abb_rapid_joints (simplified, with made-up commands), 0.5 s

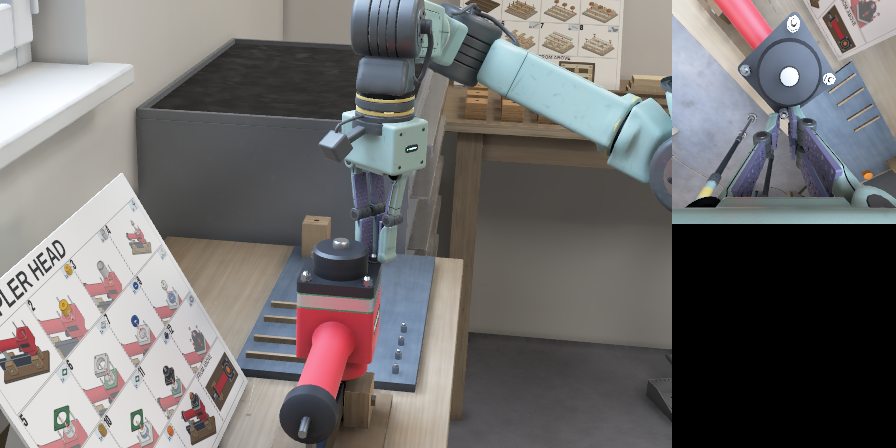R joints 40 108 -73 105 -68 100 34, 659 126 201, 0 1 -100, 58 -81 -1, 11. Torso joints 601. Base. Camera 842 1219 628, -11 -93 -34, -99 11 3
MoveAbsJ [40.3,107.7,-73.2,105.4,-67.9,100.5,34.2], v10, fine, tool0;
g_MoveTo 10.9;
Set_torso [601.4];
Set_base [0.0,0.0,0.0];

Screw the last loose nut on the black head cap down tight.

MoveAbsJ [40.9,113.4,-77.1,105.3,-63.9,95.2,87.8], v50, fine, tool0;
g_MoveTo 24.3;
